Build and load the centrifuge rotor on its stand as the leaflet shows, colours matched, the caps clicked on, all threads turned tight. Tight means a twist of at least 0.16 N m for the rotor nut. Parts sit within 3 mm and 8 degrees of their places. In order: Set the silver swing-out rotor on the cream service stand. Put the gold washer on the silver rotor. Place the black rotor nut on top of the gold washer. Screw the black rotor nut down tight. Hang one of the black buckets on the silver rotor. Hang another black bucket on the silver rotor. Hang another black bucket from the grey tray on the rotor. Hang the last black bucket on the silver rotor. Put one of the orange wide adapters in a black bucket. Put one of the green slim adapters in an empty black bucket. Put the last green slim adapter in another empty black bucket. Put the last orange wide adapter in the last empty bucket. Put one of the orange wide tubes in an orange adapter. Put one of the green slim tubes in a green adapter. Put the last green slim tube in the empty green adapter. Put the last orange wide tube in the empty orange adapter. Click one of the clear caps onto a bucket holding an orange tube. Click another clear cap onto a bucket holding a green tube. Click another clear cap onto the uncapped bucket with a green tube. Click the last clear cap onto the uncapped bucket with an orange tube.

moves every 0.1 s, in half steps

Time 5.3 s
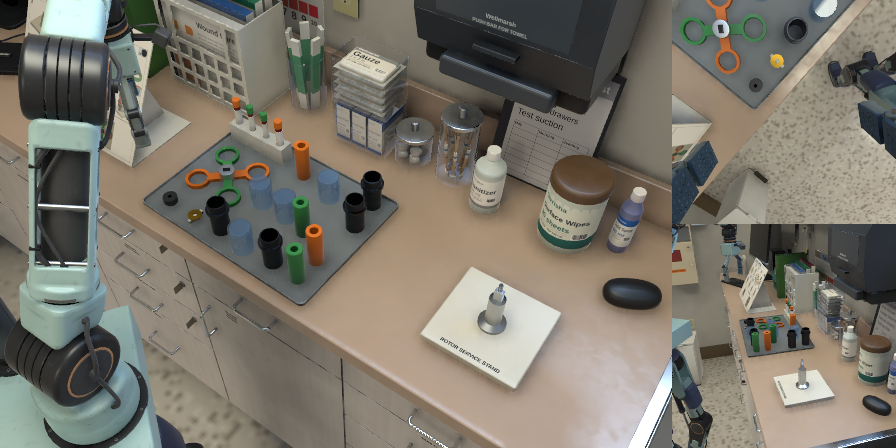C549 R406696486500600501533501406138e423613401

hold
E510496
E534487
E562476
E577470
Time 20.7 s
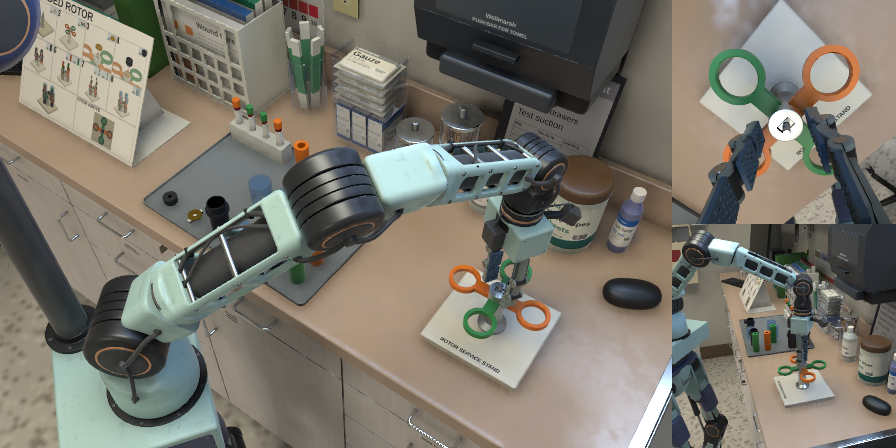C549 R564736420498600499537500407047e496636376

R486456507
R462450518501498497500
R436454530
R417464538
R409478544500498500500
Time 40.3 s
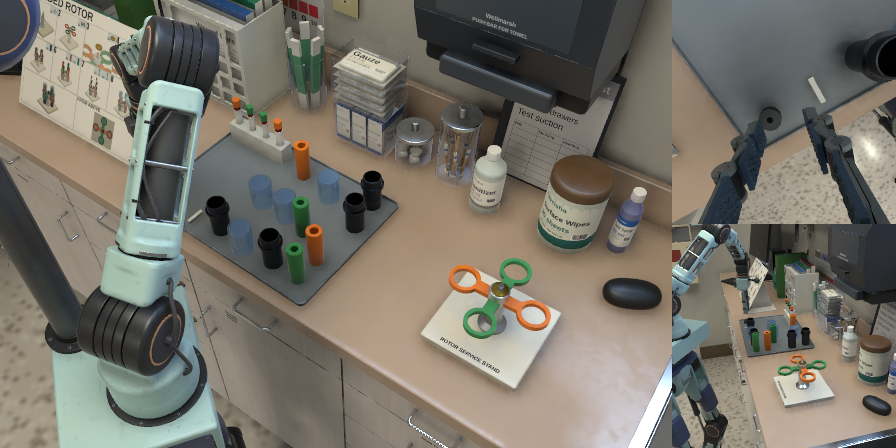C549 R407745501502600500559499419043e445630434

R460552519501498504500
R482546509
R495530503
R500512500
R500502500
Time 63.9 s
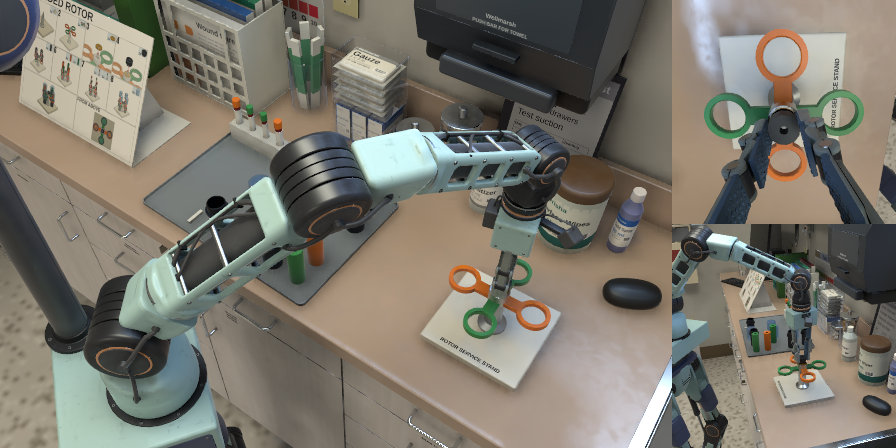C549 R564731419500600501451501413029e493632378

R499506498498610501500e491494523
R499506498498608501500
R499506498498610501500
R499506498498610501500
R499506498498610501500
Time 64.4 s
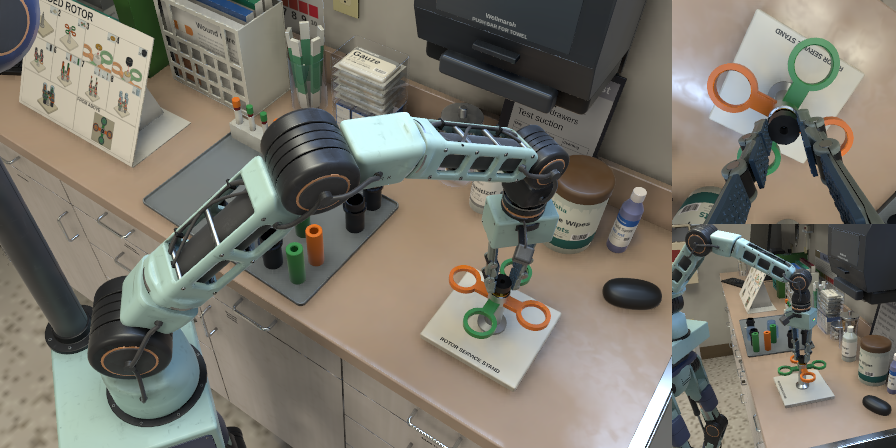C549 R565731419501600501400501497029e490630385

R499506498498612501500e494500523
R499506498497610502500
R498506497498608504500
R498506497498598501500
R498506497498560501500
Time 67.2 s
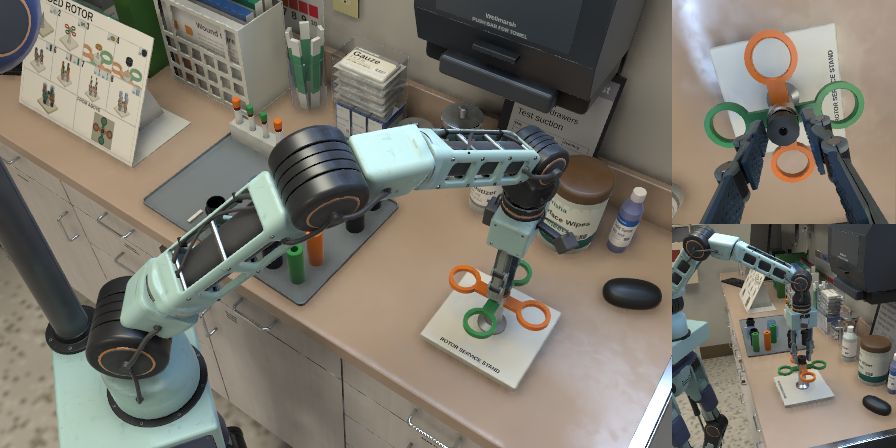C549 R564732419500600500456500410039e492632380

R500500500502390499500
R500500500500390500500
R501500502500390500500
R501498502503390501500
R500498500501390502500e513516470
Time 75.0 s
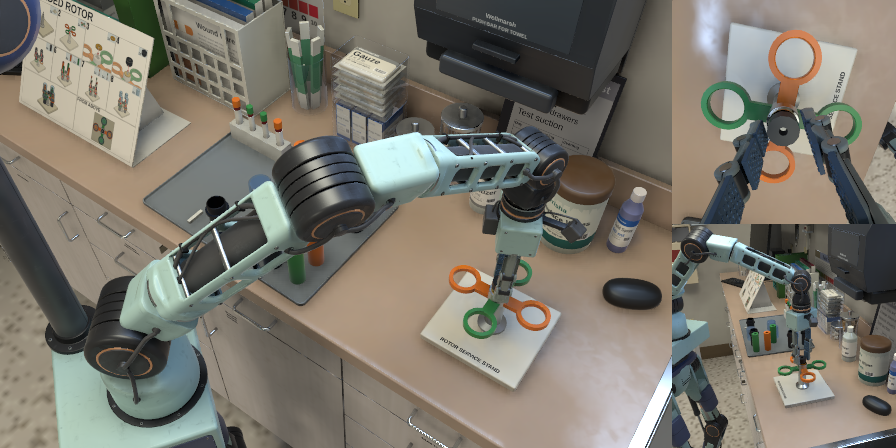C549 R564732419500600500493500400039e493633376

R500498500503390501500
R502500499502390499500e512514471
R500500500500392500500
R500500500500390500500
R500500500502390499500
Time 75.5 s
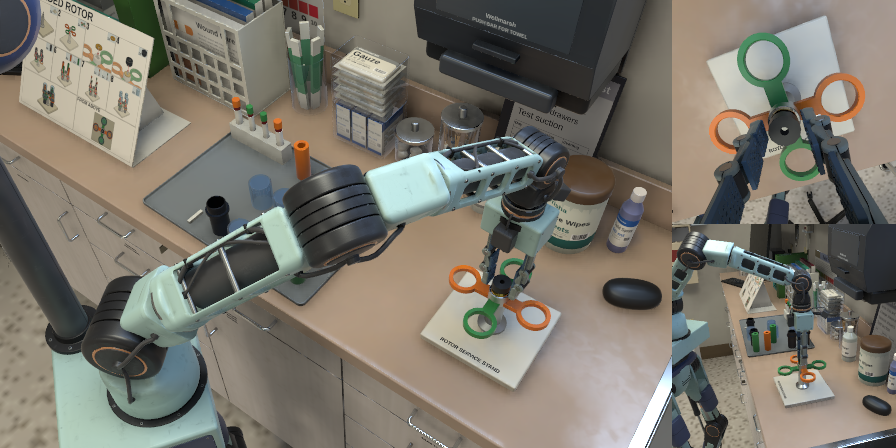C549 R564732419500600500582500443039e496637370

R500500500502390499500e513518472
R500500500500392500500
R501500502500392500500
R501500502500390500500e512522478
R500498500501392497500
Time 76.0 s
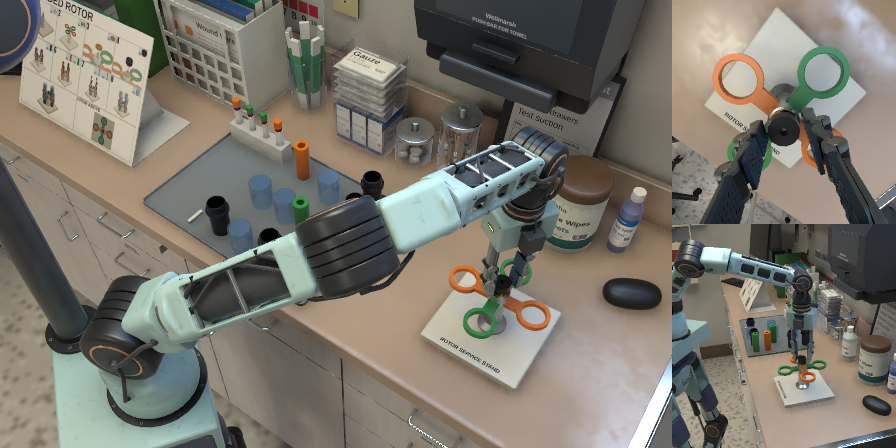C549 R564732419500600500590500543039e500642363

R500500500502392499500
R500500500500390500500e514526478
R500502500500404500500
R502500499500446500500
hold
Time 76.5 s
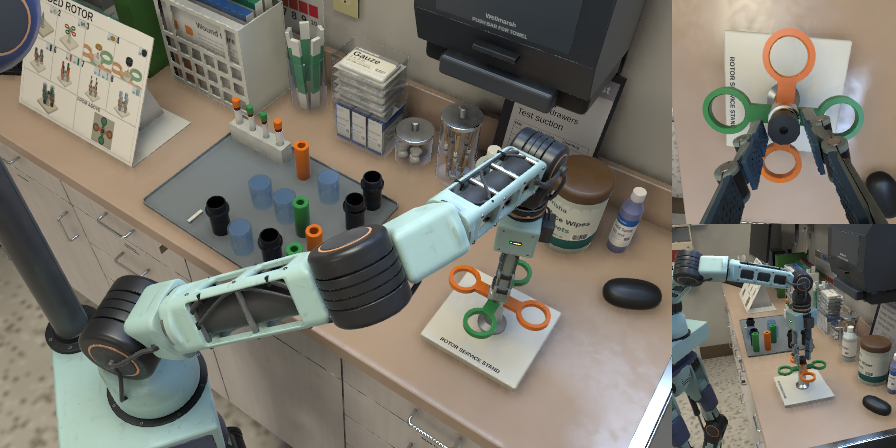C549 R564732419500600500527500596039e503647358

hold
hold
R498500501500500500484
hold
R500500500
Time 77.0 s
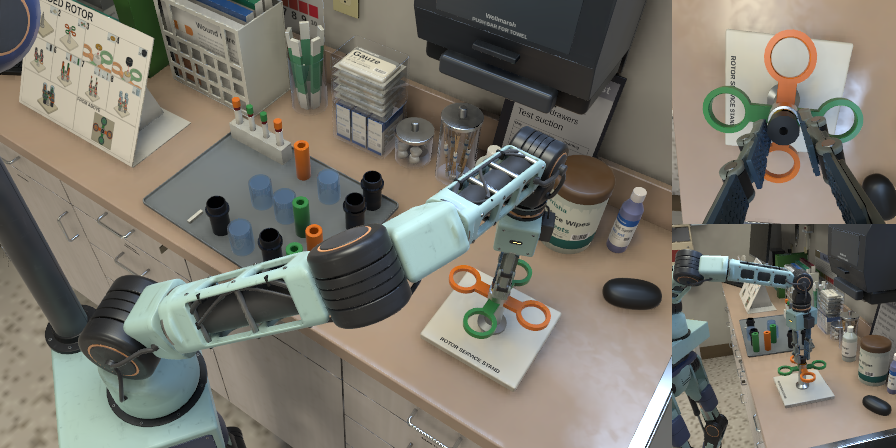C549 R564732419500600500526500596030e503647359

hold
hold
hold
R501500502502514499500
R501500502500554500500
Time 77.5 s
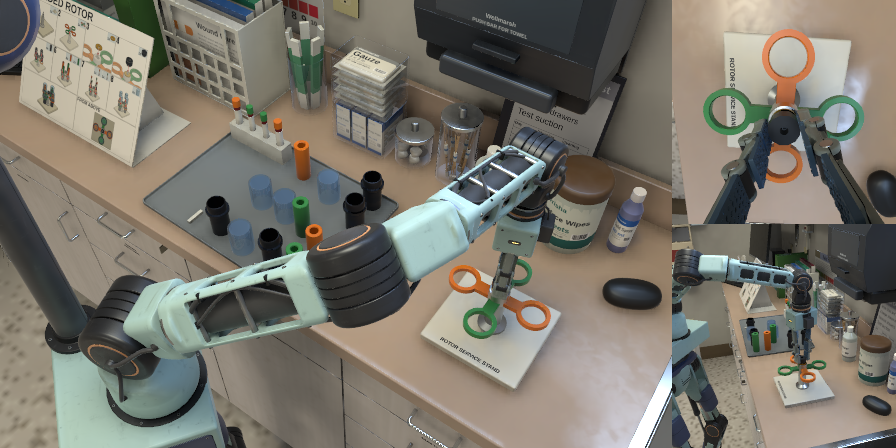C549 R564732419500600500536500593029e502647359

R501502502500590500500
R500502500500602500500e488480515
R500502500500606500500
R500502500498604501500
R500502500498606501500e490484521
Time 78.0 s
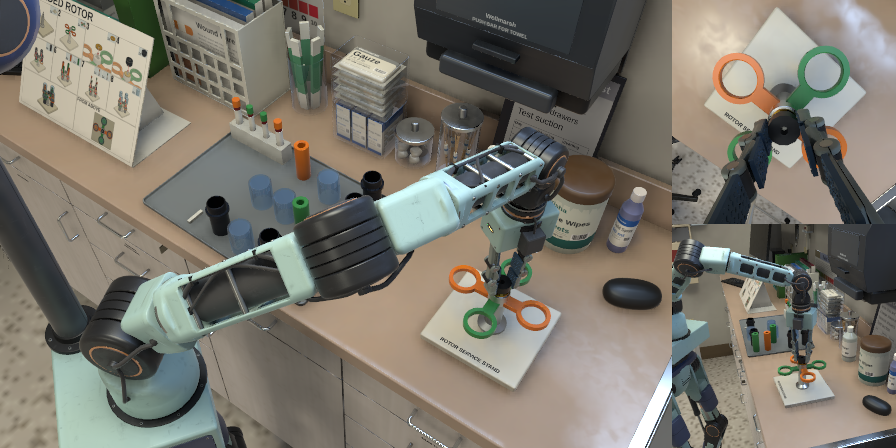C549 R564732419500600501597500523029e499641364

R500502500498606501500
R500502500498606501500
R500504500498606501500
R500504500498606501500e492486520
R499504498500606500500
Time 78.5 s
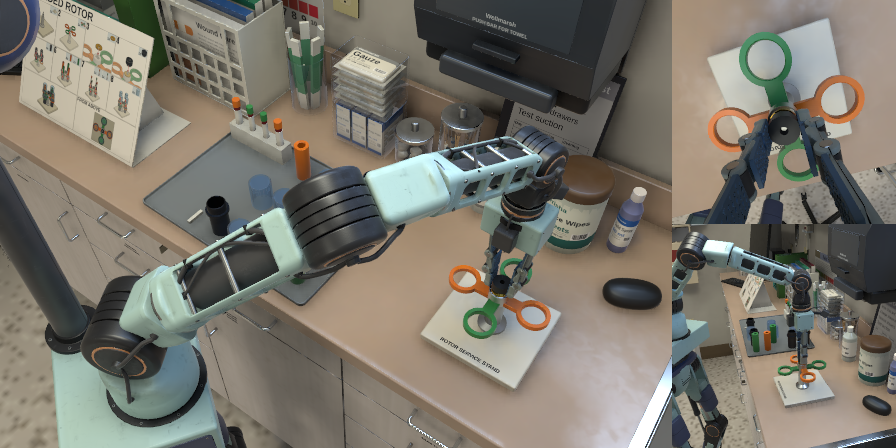C549 R564732419500600500572500430029e496637370

R499504498501606502500
R497504499499604503500
R497504499498606501500
R497504499498606501500e491492523
R497504499498606501500
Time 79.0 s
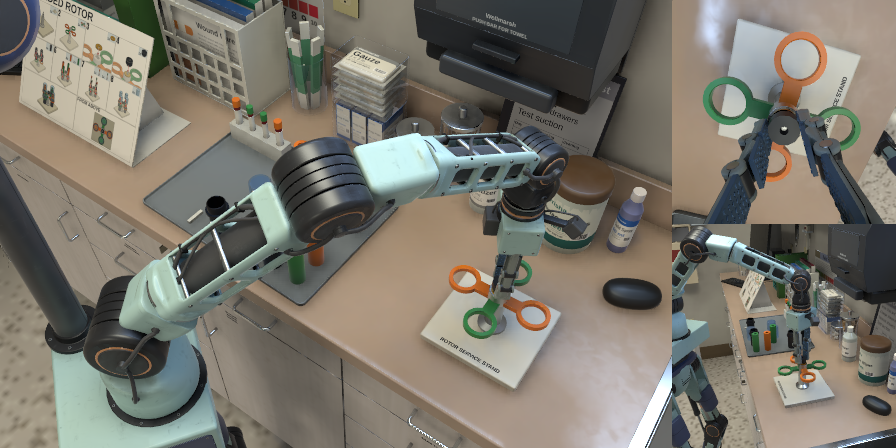C549 R564732419500600501480501402029e493633376

R497506499499606503500
R497506499498606501500
R497506499498604501500
R499506498498604501500e494496521
R499506498498606501500
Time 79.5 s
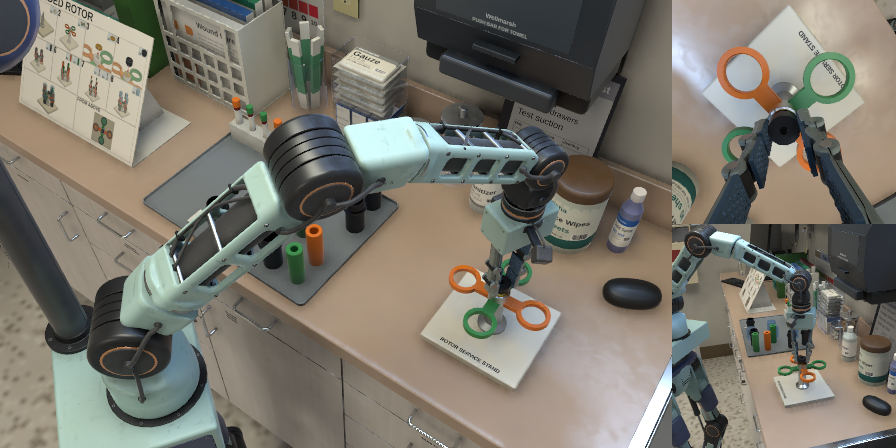C549 R565732419500600501407501464029e490631383

R499506498498598501500
R499506498498572501500
R499506498498546501500
R499506498499538503500
R499506498499534503500
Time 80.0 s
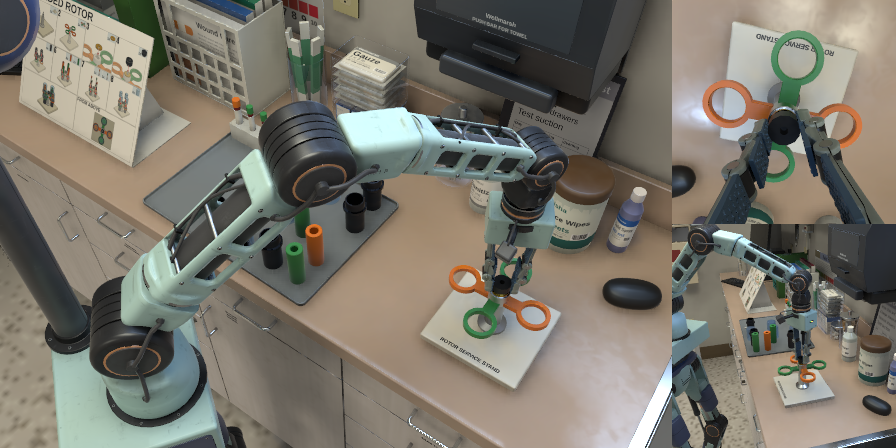C549 R565732419501600501401501515029e489630388

R499506498498524501500
R499506498498516501500
R500500500500498500500
hold
hold
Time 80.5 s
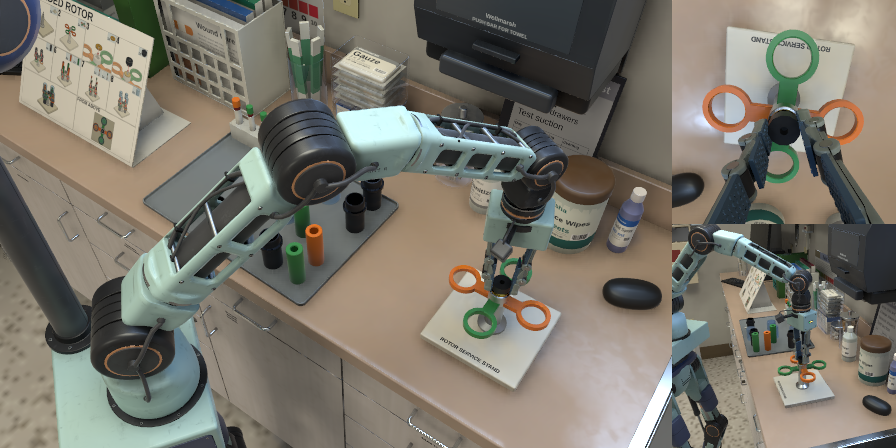C549 R565732419501600501403501524029e488630388

hold
hold
R500500500500514500500
R500500500500526500500
R500500500500522500504
R500500500500490500500
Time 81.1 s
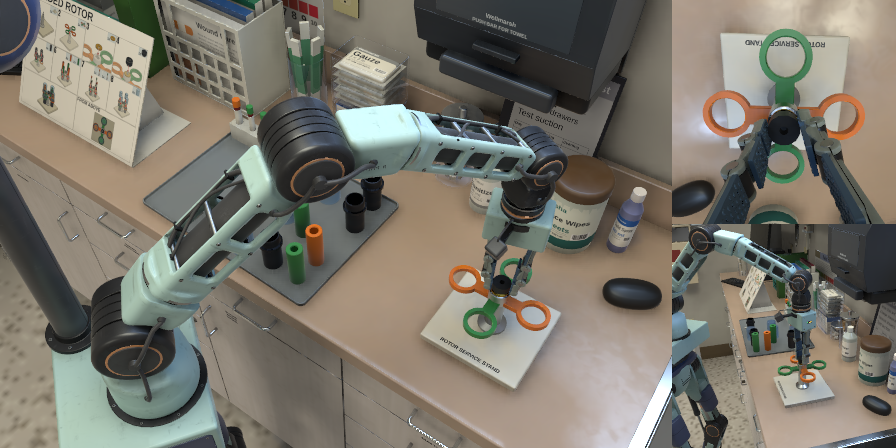C549 R565732419501600501405501533030e488630389

hold
hold
hold
hold
R500500500500510500500
R500500500500518500500
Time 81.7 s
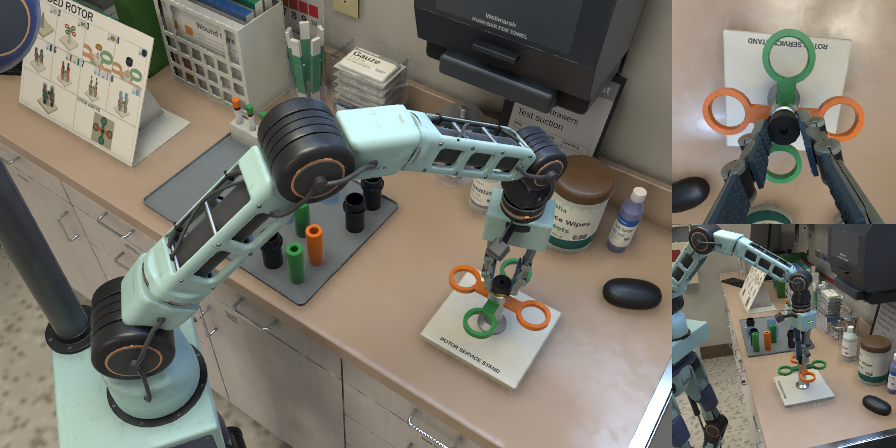C549 R565732419501600501405501531030e488630389

R500500500500516500500
R500500500500496500500
hold
hold
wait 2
R500500500500506500500
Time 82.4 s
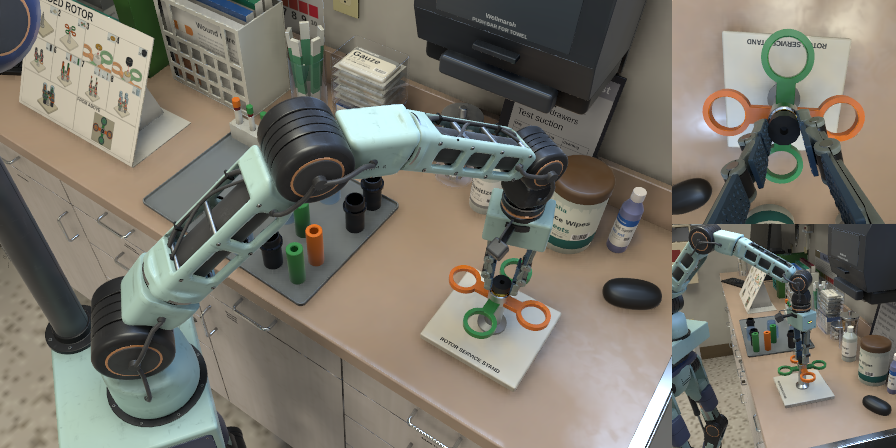C549 R565732419501600501405501531030e488630389

R500500500500512500500
hold
R500500500500498500500
hold
hold
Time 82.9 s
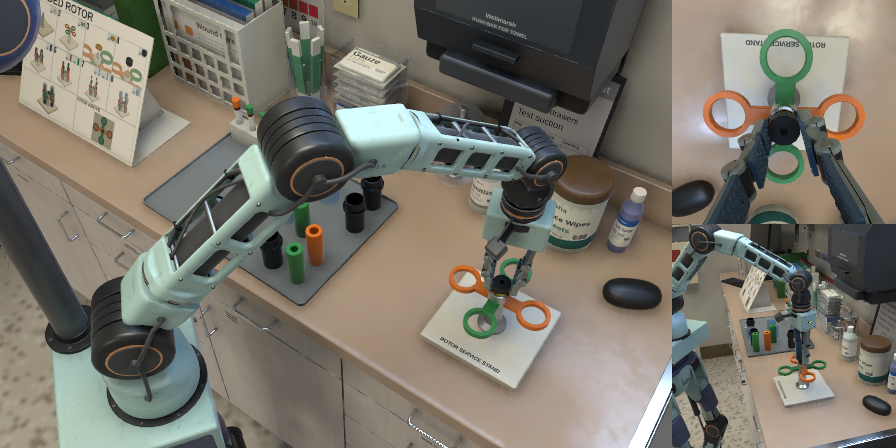C549 R565732419501600501406501533030e488630389

hold
hold
R500500500500516500500
R500500500500532500500
R500500500500542500500
R500500500500492500500
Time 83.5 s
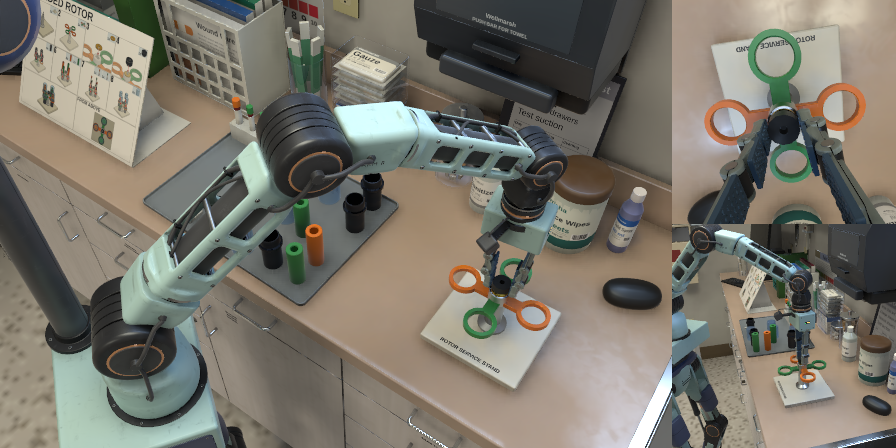C549 R565732420501600501413500549031e488630391

hold
hold
hold
hold
R499500498500508500500
R499500498500518500500
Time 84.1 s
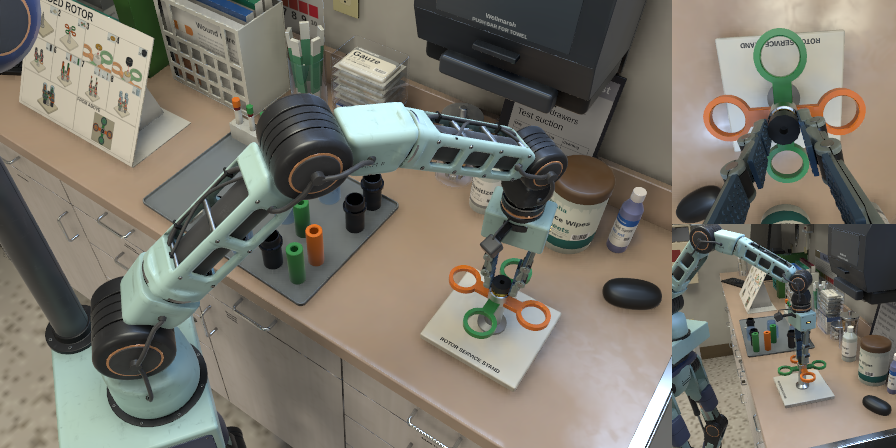C549 R565732419501600501410500543031e488630390

hold
hold
R500500500500504500500
hold
hold
R500500500500500500500
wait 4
R500500500500516500500
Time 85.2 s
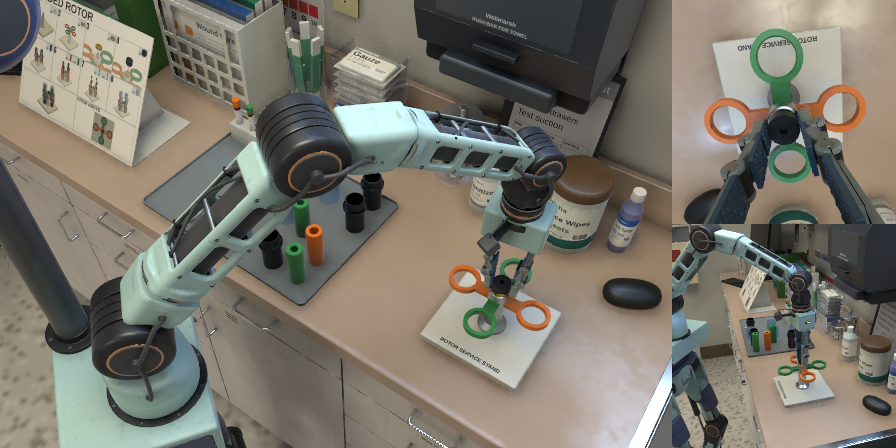C549 R565732419501600501412500548031e487629391

R500500500500534500500
R500500500500542500500
R499500498500538500500
R499500498500524500500
hold
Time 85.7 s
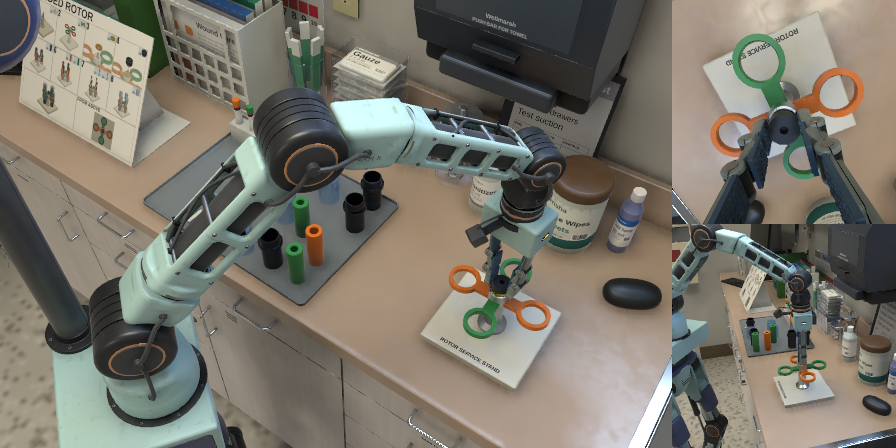C549 R565732419501600501429500571030e487629393

hold
R500500500498500501510
R500500500500500500508
R500500500
hold
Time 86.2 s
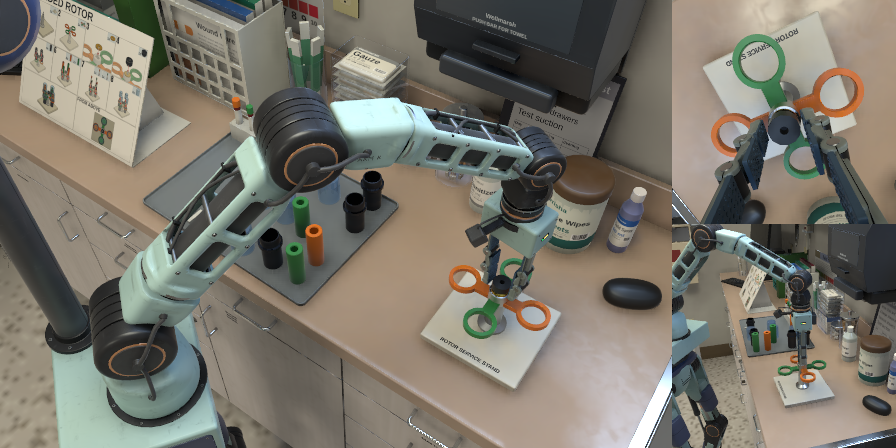C549 R565732419501600501429500571038e487629393

R500500500500494500500
R500500500500464500500
R500500500500430500500
R501500502500416500500
R501500502500420500500
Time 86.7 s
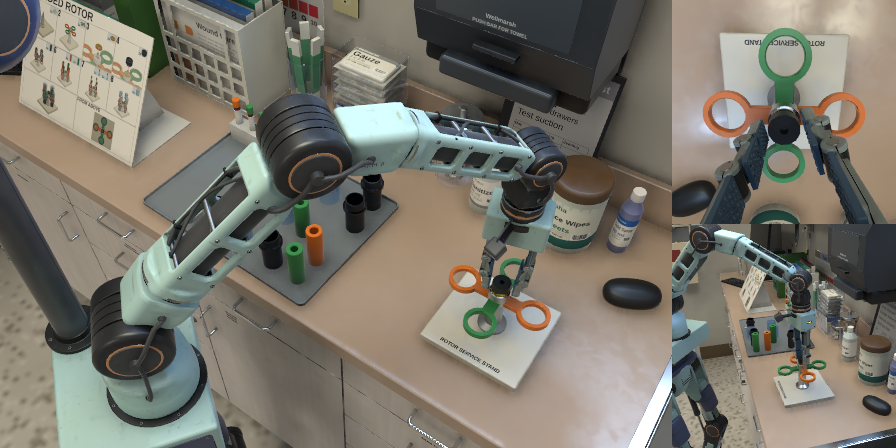C549 R565732419501600501406501535038e488630390

R501500502500450500500
R500498500500482500500
hold
hold
R502500499500500500485
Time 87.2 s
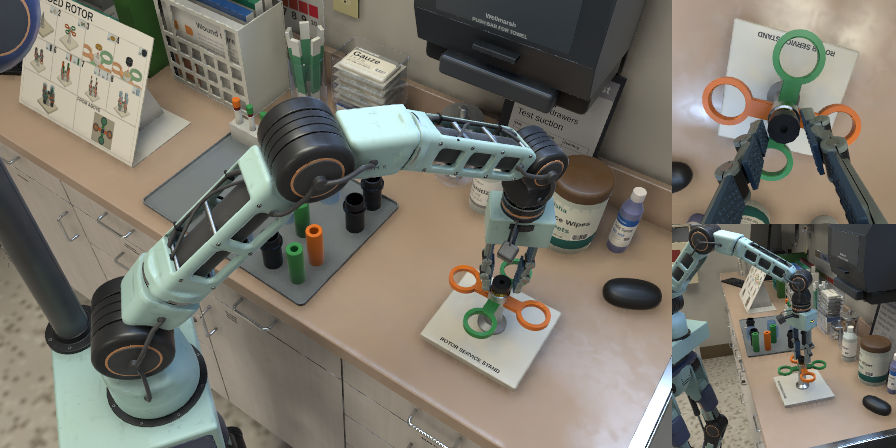C549 R565732420501600501401501512038e488630389

hold
hold
hold
hold
hold
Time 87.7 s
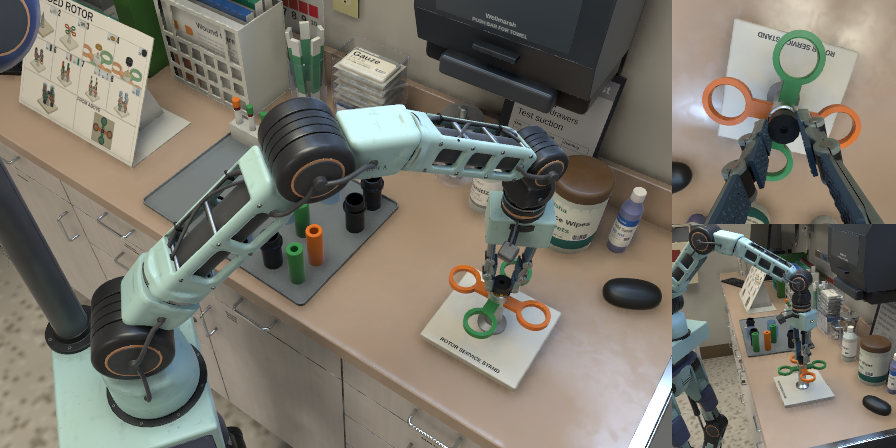C549 R565732420500600501401500512029e488630389

R500500500499506498500
R500500500499528498500
R500500500500546500500e498500504
R501500502500536500500
R499500498500484500504
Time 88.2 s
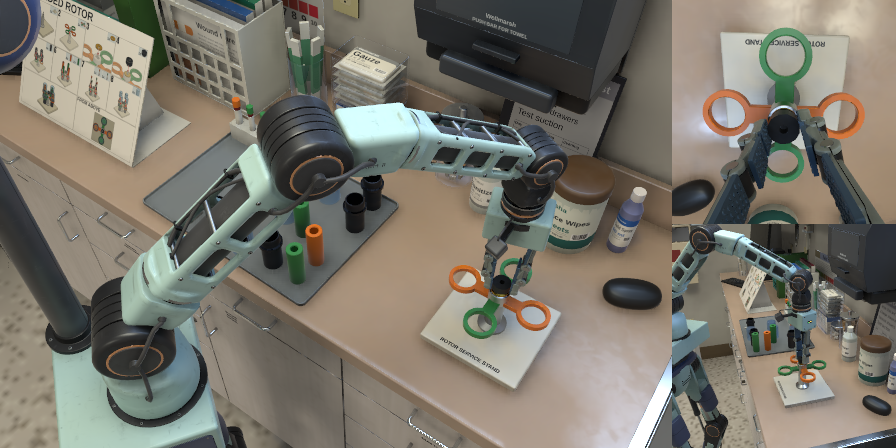C549 R565732420501600501405501532030e488630390

hold
hold
R500500500
R500500500500500500504
R500500500500508500500
R500500500500522500500
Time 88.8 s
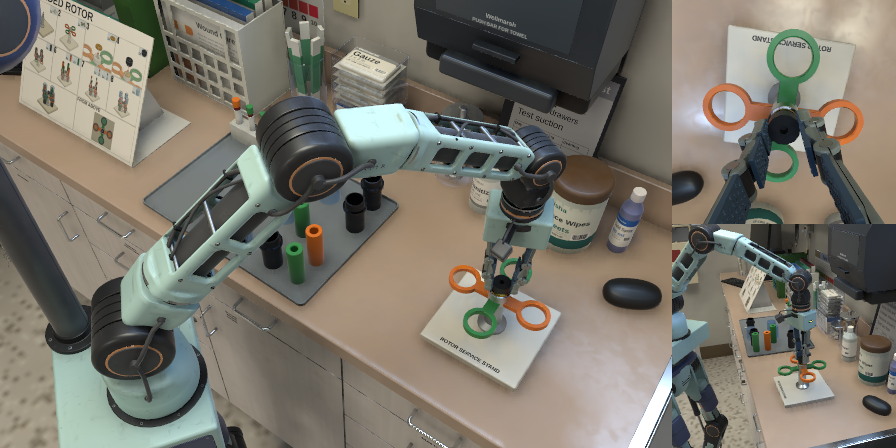C549 R565732419501600501403501523029e488630389

R500500500500538500500
R500500500500490500500
hold
R500500500500490500504
hold
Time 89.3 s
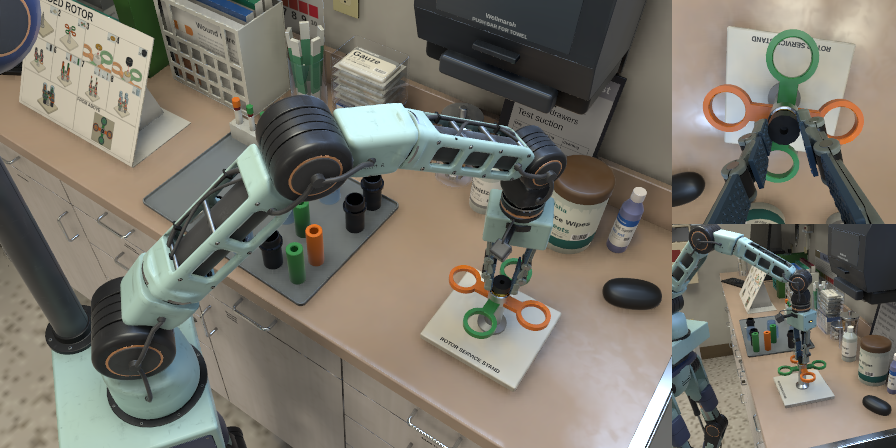C549 R565732419501600500403501524029e488629390

hold
R500500500500528500500
R500500500500550500500
R500500500500538500500
R500500500500496500500
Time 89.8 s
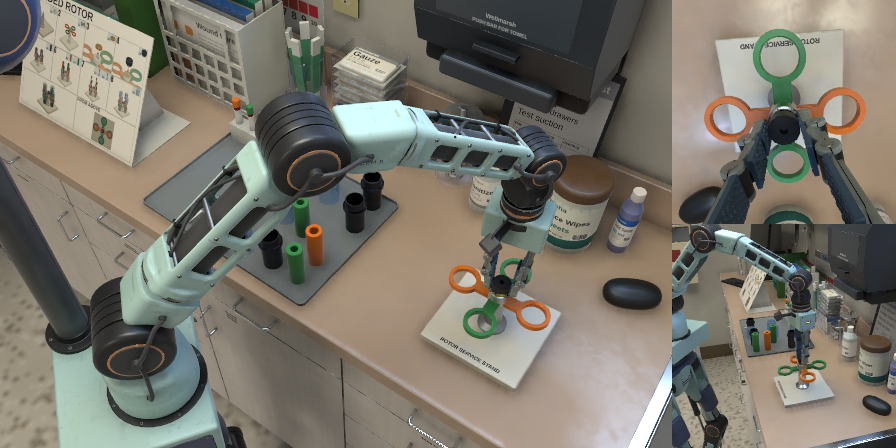C549 R565732419501600501410501543031e487629391

hold
hold
hold
hold
R500500500500498500524
hold
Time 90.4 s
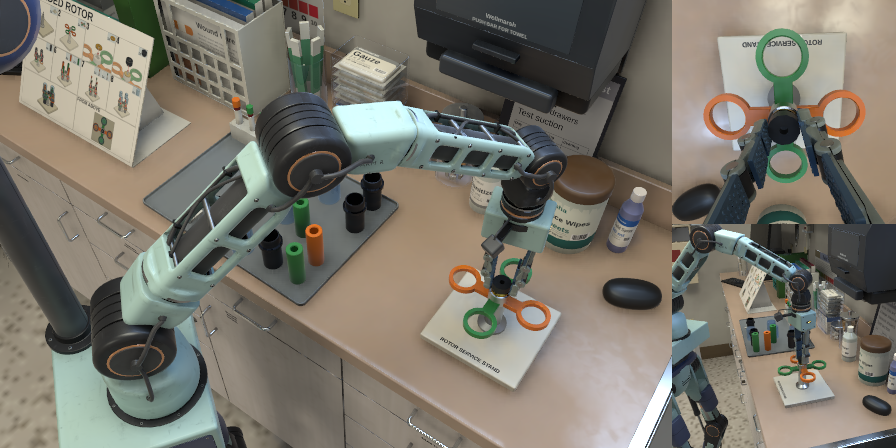C549 R565732419501600501408501539032e487630391

hold
hold
hold
hold
R500498500
R497482502500496500500
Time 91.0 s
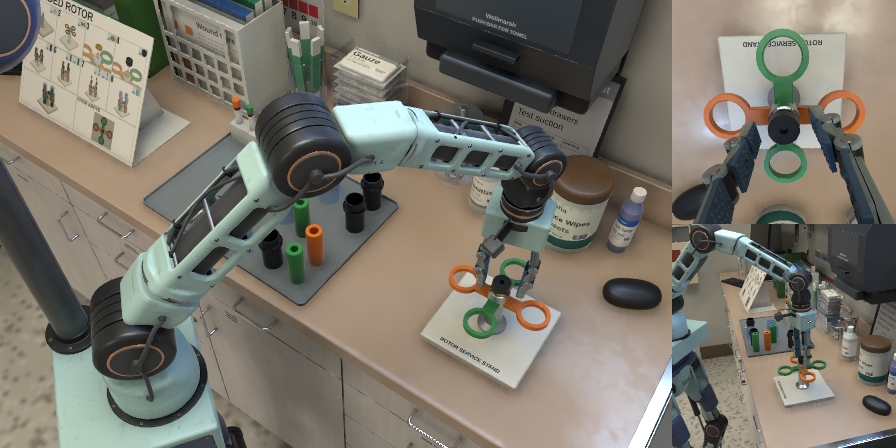C549 R564731419501600501408501538055e487630391

R491462508500492500500
R471462529500484500500
R450472555500472500500
R435488569500464500500
R430498572500464500500
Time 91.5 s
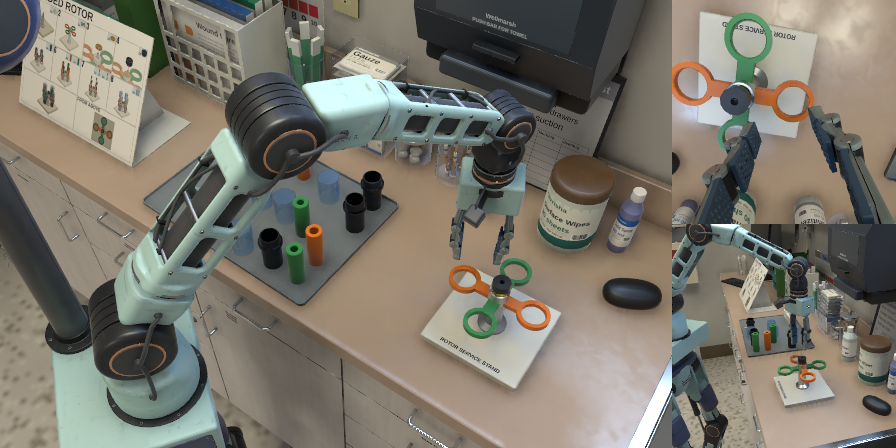C549 R555724430501600501402501519055e480624393

R428504572498464501500
R428506572498462501500
R429506574501462502500
R429506574501464502500e484494515
R427504575501464502500e487498516
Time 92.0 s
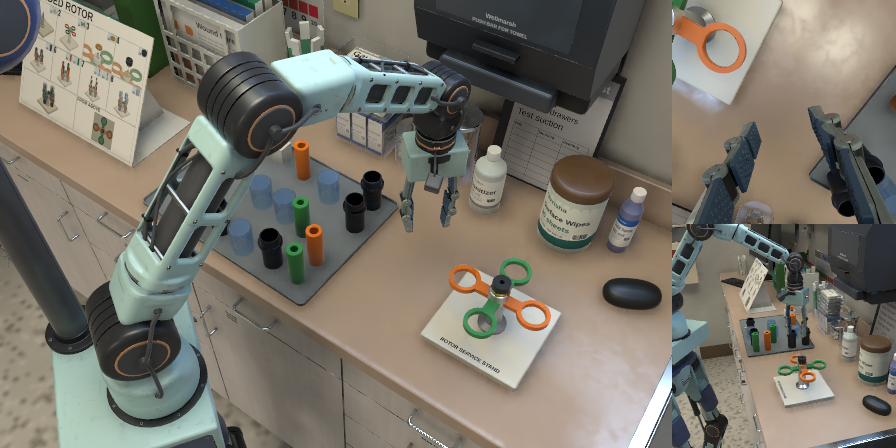C549 R533726452501600501402501481054e473621398

R427504575498462501500e486500522
R428506576500462500500
R429508574501462502500
R430510572501464502500
R432514571500464500500
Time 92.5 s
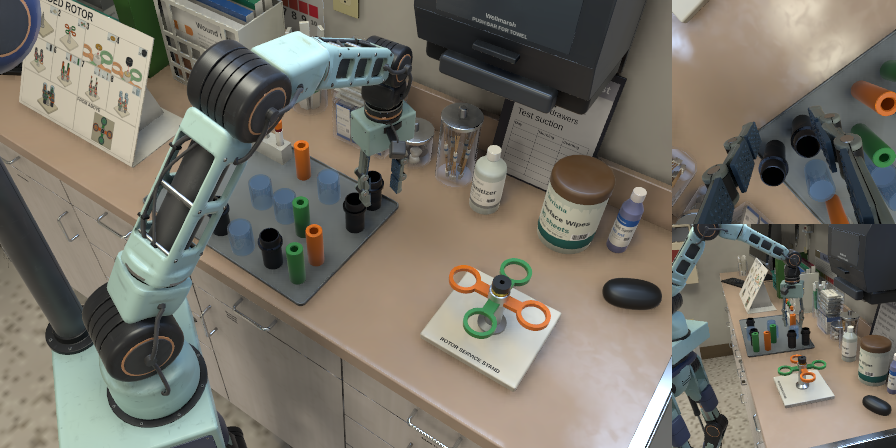C549 R514728472500600500415500448054e469621405

R436526566500464500500
R444536556501468502500
R466540535501478502500
R486538514500486500500
R495526503
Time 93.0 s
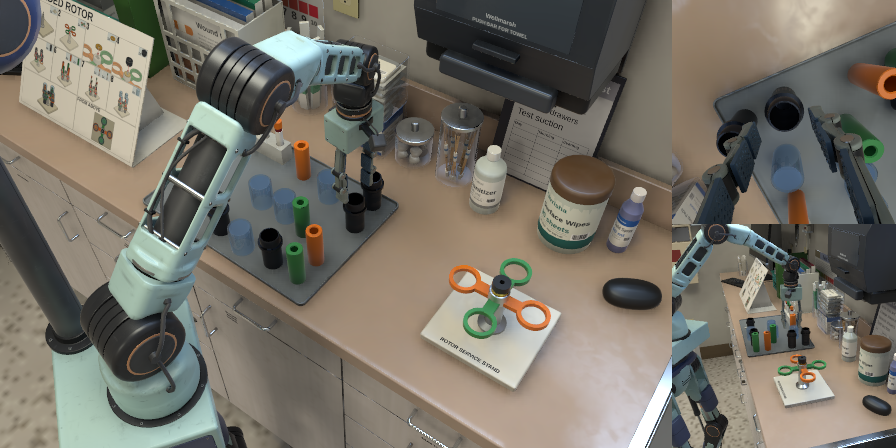C549 R503738483500600499429500430055e470626414

hold
R500500500
hold
hold
R501512497
R501530494
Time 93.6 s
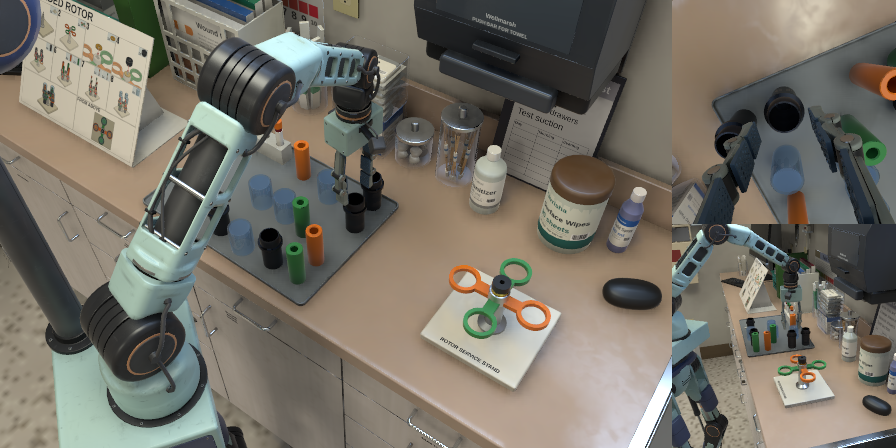C549 R503739483500600500429500430054e470626414

R501536497
R500530500
R500518500
hold
hold
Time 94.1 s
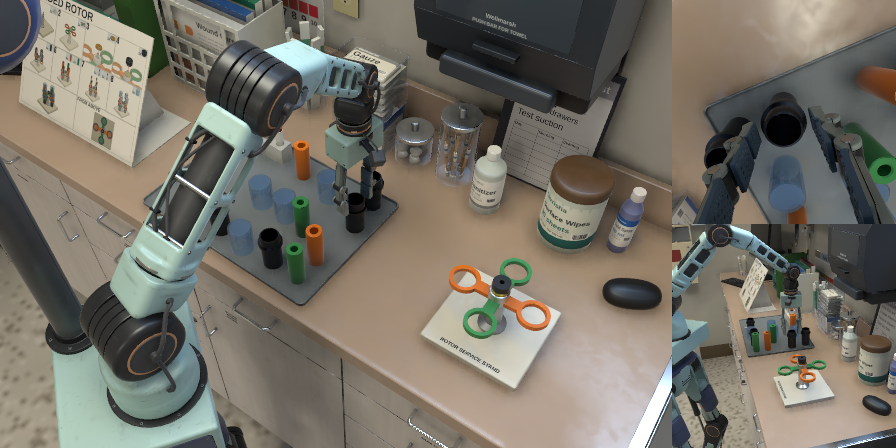C549 R503745482500600500429500430054e472628416

hold
R500500500500498500477
hold
hold
hold
hold
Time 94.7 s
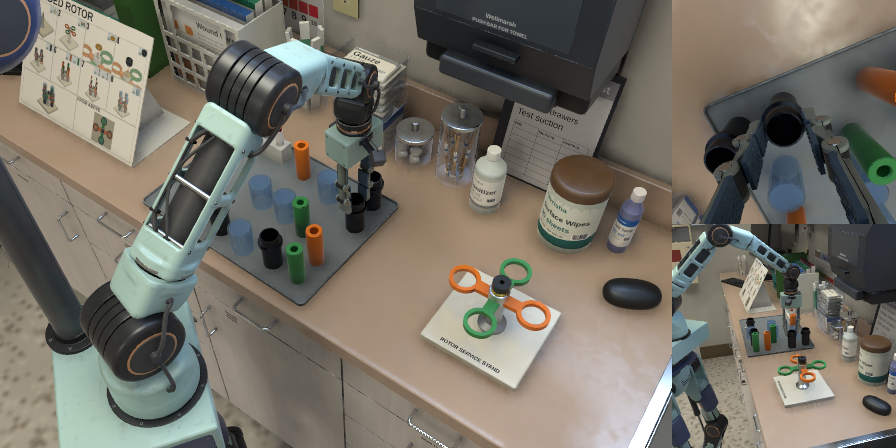C549 R503745482500600500429500429039e472628416

hold
R502490499
R502470496500498500500e501488483
R511448491500496500500
R528436474501492502500
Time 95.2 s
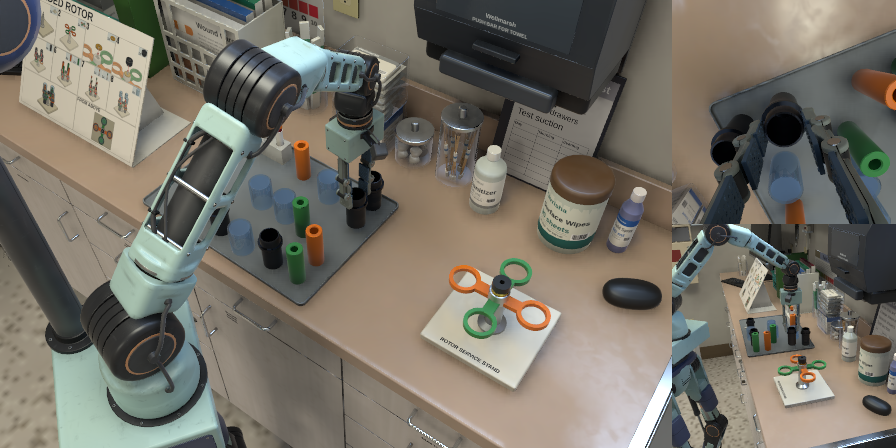C549 R504739481500600500430500428039e472626413

R544432459501488502500
R556438446500488500500
R565444438498488501500
R571454434498486501500
R573460433500486500500
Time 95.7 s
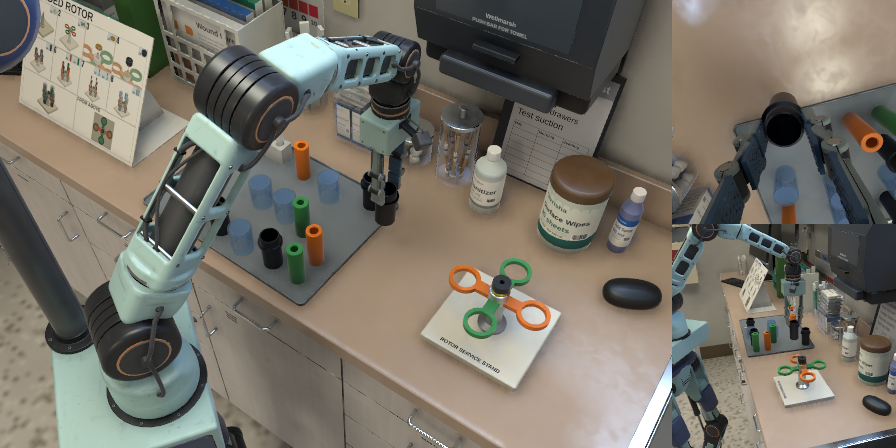C549 R520723467500600500439500420039e472621401

R573462430500486500500
R575464429499486498500
R575468429497488499500
R575468429498488501500
R575470429500486500500e526510466
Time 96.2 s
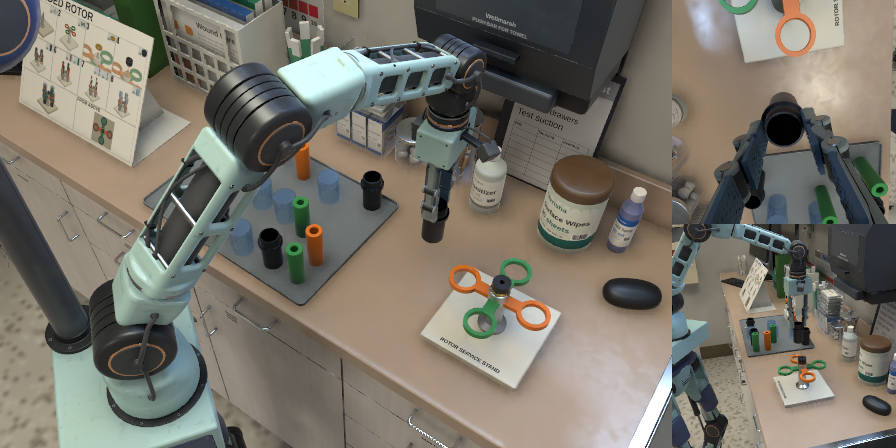C549 R540713447499600500450499413039e477621392

R573472430499486498500e527514468
R577474428499488498500
R577476428500488500500
R577482428500488500500
R577488428499486498500
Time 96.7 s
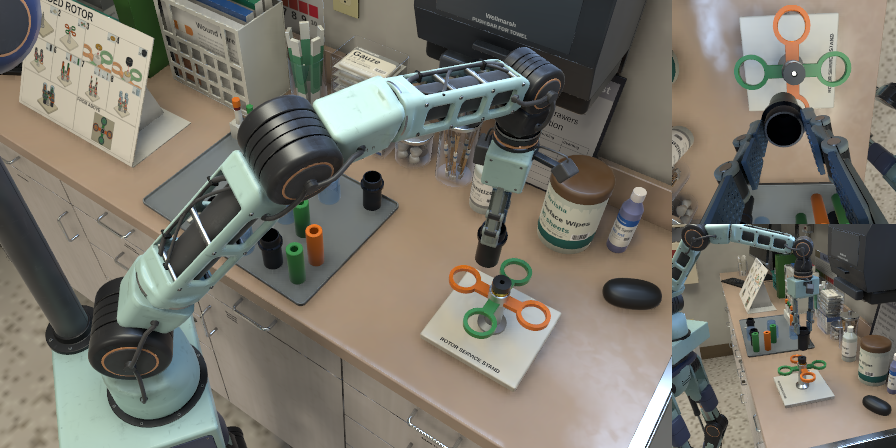C549 R559707429499600500460500408039e485627384

R577500428499486498500
R570516432500488500500
R556536446500490500500
R537546466499492498500
R516544485499494498500
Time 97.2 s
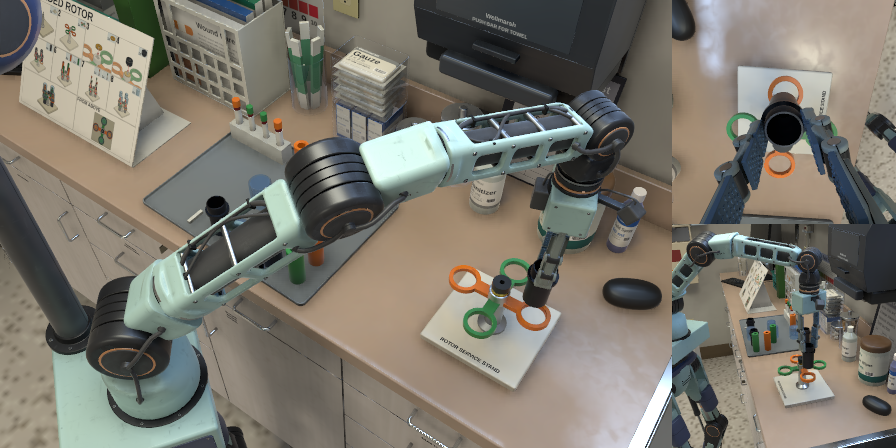C549 R577713411499600500472499404039e496637380

R505532497499496498500
R500516500
R500504500
hold
hold
R497506499
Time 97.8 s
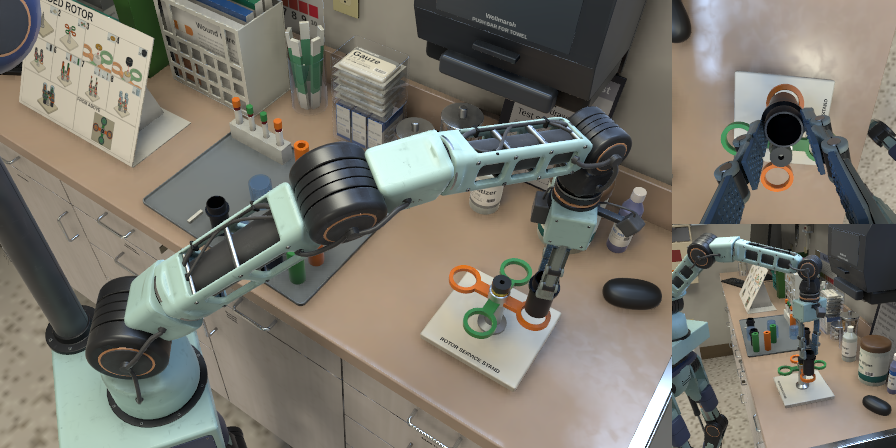C549 R578717410500600499474499404039e497638380

R495512496
R498516497
R499522498
R500538500
R500550500
